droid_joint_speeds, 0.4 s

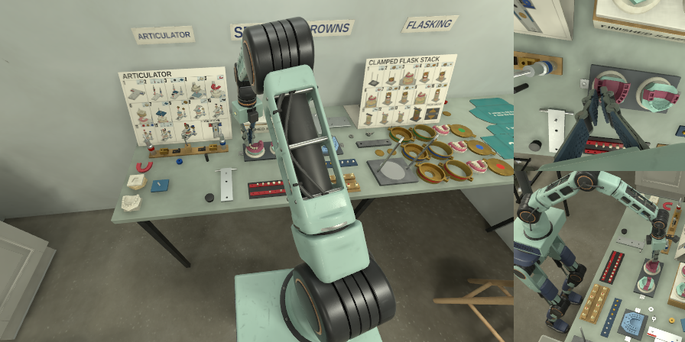R joints -13 49 -7 77 6 54 -18, 621 91 74, 0 0 -100, 39 -92 0, 7. Torso joints 395. Base. Camera -5 127 674, 61 -7 -79, -11 -99 0

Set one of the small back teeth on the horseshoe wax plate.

[0.00, 0.03, 0.00, 0.00, 0.00, -0.03, 0.01, 0.96, 0.000, 0.000, 0.000, 0.000]
